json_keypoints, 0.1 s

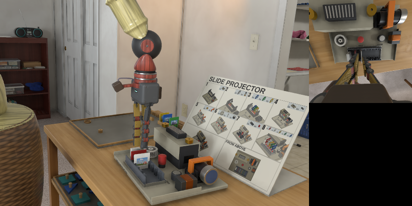R 402 -292 109, -1 0 -100, -27 -96 1, 12. Base. Camera -126 -936 435, 64 73 -24, 76 -65 5
{"arm": {"points": [403.5, -291.0, 228.8, 406.8, -276.1, 108.7, 398.0, -306.9, 108.9]}, "base": [0.0, 0.0, 0.000]}

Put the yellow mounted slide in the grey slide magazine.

{"arm": {"points": [429.3, -269.3, 252.5, 432.4, -254.3, 132.4, 424.0, -285.2, 132.6]}, "base": [-0.1, 0.0, 0.000]}
